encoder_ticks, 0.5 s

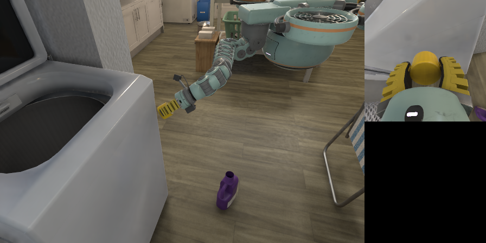R joints 0 35 -35 0 -43 -26 -75, 724 329 859, 86 -7 -51, -30 -88 -38, 53. Torso joints 372. Camera 745 1036 1362, -9 -77 -63, -99 15 -4
2053,2446,1649,2045,1554,1748,1192,53,372

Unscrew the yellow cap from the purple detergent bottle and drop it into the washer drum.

2053,2443,1648,2043,1543,1750,1200,43,428
